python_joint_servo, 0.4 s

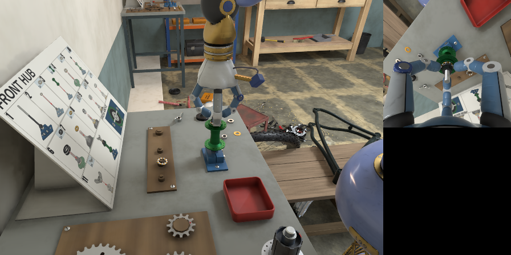R joints -81 -46 -103 110 -49 67 -9, 362 -291 123, -1 1 -100, 100 10 -1, 29, tips 0 -22 132, 20 11 133, -20 11 133. Torso joints 490. Base. Camera 619 215 451, -31 -79 -53, -93 37 -1
arm.servo_j([-1.420, -0.797, -1.803, 1.918, -0.853, 1.174, -0.150])
arm.gripper.move(0.029)
arm.move_thumb(0.000, -0.022, 0.132)
arm.move_index(0.020, 0.011, 0.133)
arm.move_middle(-0.020, 0.011, 0.133)
torso.move(0.490)
base.move(0.000, 0.000, 0.000)

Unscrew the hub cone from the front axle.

arm.servo_j([-1.500, -0.629, -1.993, 1.924, -0.670, 1.043, 0.692])
arm.move_index(0.019, 0.011, 0.133)
arm.move_middle(-0.020, 0.012, 0.133)
